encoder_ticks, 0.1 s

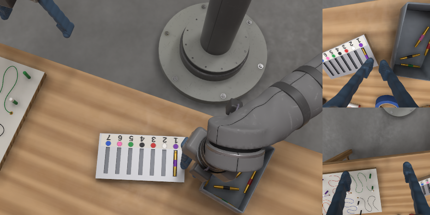R joints 71 52 -61 93 126 -131 80, 556 -341 974, 0 0 -100, -8 100 0, 124. L joints 72 8 -63 47 98 -105 54, 702 69 878, 7 -13 -99, 23 97 -12, 14. Camera 817 35 1618, -27 -10 -96, -37 93 1
2851,2637,1356,3109,3486,556,2959,124,2864,2136,1336,2580,3157,849,2660,14

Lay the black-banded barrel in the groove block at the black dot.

2852,2637,1356,3109,3486,556,2959,124,2857,2173,1357,2616,3168,841,2511,14
